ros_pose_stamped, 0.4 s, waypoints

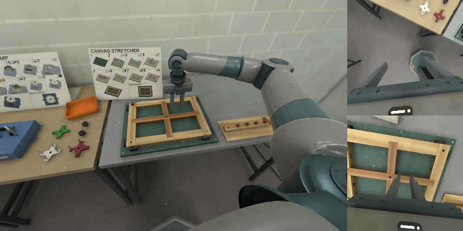R 606 -275 65, 1 0 -100, -26 -97 -1, 33. L 340 433 302, 0 -1 -100, 28 -96 1, 128. Base. Head -25 46. Camera 128 -33 565, 63 -29 -72, -42 -91 0
right_pose: {position: {x: 0.6062, y: -0.2745, z: 0.0650}, orientation: {x: -0.991, y: 0.130, z: -0.007, w: 0.002}}
right_gripper: {position: 0.0326}
left_pose: {position: {x: 0.3403, y: 0.4335, z: 0.3017}, orientation: {x: 0.990, y: 0.141, z: -0.002, w: 0.003}}
left_gripper: {position: 0.1280}
base: {forward: 0.0000, left: 0.0000, turn_left: 0.000}
head: {pan: -0.435, tilt: 0.801}

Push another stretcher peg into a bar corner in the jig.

right_pose: {position: {x: 0.4976, y: -0.4024, z: 0.0650}, orientation: {x: -0.991, y: 0.130, z: -0.002, w: 0.002}}
left_pose: {position: {x: 0.3401, y: 0.4331, z: 0.3019}, orientation: {x: 0.990, y: 0.141, z: -0.002, w: 0.003}}
base: {forward: -0.0001, left: 0.0001, turn_left: 0.000}
